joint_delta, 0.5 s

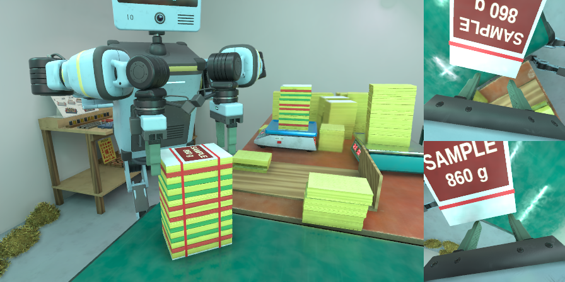R joints 120 26 -95 69 -84 93 -40, 606 -188 245, 0 -3 -100, 99 -11 0, 59. L joints 123 4 -98 59 -78 90 -43, 588 19 253, 0 1 -100, -99 11 0, 59. Torso joints 444. Base. Camera 1182 -335 464, -85 45 -27, 47 88 -2

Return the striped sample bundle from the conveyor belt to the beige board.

R484479498489492486510500 L485479497486492488507500 B500500500
